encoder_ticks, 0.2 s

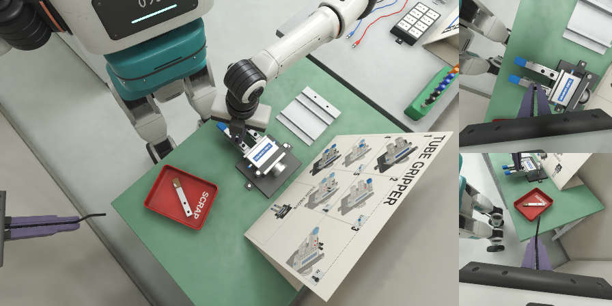R joints 78 91 -75 103 -58 77 -64, 404 -364 141, 16 55 -82, 96 -28 0, 4. L joints 95 27 -98 112 -88 83 -142, 385 73 66, 0 0 -100, 71 70 0, 8. Torso joints 353. Base. Camera 605 -102 703, -28 20 -94, 51 86 3
2938,3079,1191,3221,1387,2920,1316,4,3129,2360,934,3318,1050,2997,437,8,353,0,0,2048

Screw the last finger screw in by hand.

2938,3079,1191,3220,1387,2920,1315,0,3123,2361,941,3319,1043,3000,214,23,353,0,0,2048
